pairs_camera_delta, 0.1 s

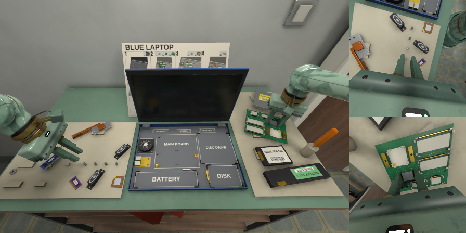R 407 24 631, 0 68 74, -93 -28 25, 34. L -305 117 473, 41 62 67, 1 74 -68, 16. Base. Head -1 47. Camera 508, 0 -68 -74

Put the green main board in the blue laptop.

R: position x=+0 y=+0 z=-1 grip=-34 | base forward=+0 left=+0 turn_left=+0.0 | head pan=-0.1 tilt=+0.1
